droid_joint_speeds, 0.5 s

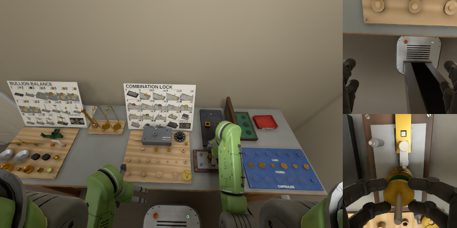R joints 2 -31 51 90 125 141 -57, 385 -210 71, 0 0 -100, -100 1 0, 25, tips 18 -23 129, 18 18 129, -18 19 130, -18 -21 130. L joints -6 -51 22 145 114 155 -150, 188 187 121, 0 0 -100, 0 -100 0, 126, tips 18 74 147, 18 -74 147, -18 -74 147, -18 74 147. Torso joints 787. Base. Camera 105 2 797, 61 1 -79, 2 -100 0

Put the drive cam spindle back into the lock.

[0.00, 0.04, -0.11, 0.01, 0.09, -0.12, 0.08, 0.92, 0.000, 0.000, 0.000, 0.000, 0.000, 0.000, 0.000, 0.000, 0.000, 0.000, 0.000, 0.000, 0.00, 0.00, 0.01, 0.00, 0.00, 0.00, 0.00, 0.00, 0.000, 0.000, 0.000, 0.000, 0.000, 0.000, 0.000, 0.000, 0.000, 0.000, 0.000, 0.000, 0.000, 0.000, 0.000, 0.000]
